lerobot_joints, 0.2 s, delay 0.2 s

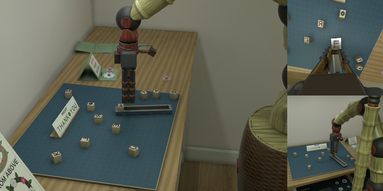R joints 0 13 22 93 1 52 -13, 604 7 81, 1 1 -100, 22 -97 -1, 23. Torso joints 120. Base. Camera 332 1352 811, 14 -87 -47, -99 -16 1
{"j1.pos": -0.4, "j2.pos": 13.0, "j3.pos": 21.8, "j4.pos": 92.5, "j5.pos": 0.8, "j6.pos": 51.9, "j7.pos": -13.0, "grip.pos": 17, "t1.pos": 120.4, "forward.pos": 0.0, "left.pos": 0.0, "turn_left.pos": 0.0}

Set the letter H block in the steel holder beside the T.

{"j1.pos": -0.1, "j2.pos": 13.6, "j3.pos": 22.5, "j4.pos": 92.7, "j5.pos": 0.1, "j6.pos": 50.5, "j7.pos": -14.0, "grip.pos": 13, "t1.pos": 120.5, "forward.pos": 0.0, "left.pos": 0.0, "turn_left.pos": 0.0}
